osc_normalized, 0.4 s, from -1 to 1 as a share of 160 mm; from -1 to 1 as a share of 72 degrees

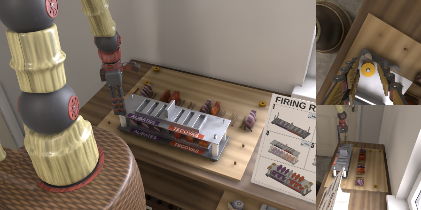R 439 116 129, 0 0 -100, 87 49 0, 38. Base. Camera -388 -516 956, 67 38 -63, 44 -90 -8

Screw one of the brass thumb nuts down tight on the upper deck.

[-0.001, 0.002, 0.000, -0.008, 0.000, 0.648, 1.00, 0.000, 0.000, 0.000]
